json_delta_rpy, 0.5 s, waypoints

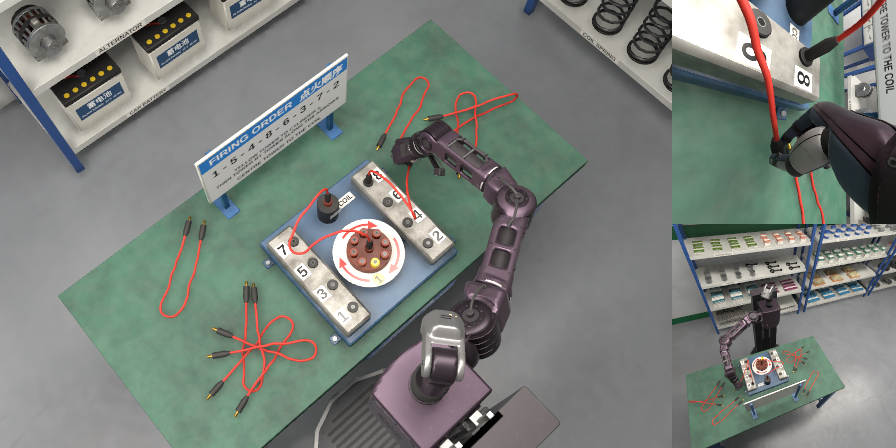R 514 -455 56, 2 -39 -92, 62 73 -30, 2, tips 13 28 104, 13 50 106, 6 37 54, -8 33 49, -18 34 44. Base. Camera 6 274 1744, 28 -26 -93, -66 -75 1

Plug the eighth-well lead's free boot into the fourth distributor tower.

{"arm": {"position": {"x": -22.2, "y": 92.6, "z": 107.8}, "rotation": {"roll": 20.8, "pitch": 14.3, "yaw": -11.3}, "grip": 0.00, "thumb": {"thumb_x": 4.0, "thumb_y": 29.3, "thumb_z": -13.9}, "index": {"index_x": 5.8, "index_y": -27.6, "index_z": -15.0}, "middle": {"middle_x": 0.0, "middle_y": 0.4, "middle_z": -0.9}, "ring": {"ring_x": 0.0, "ring_y": 1.0, "ring_z": -1.4}, "little": {"little_x": 0.0, "little_y": 0.8, "little_z": -0.7}}}
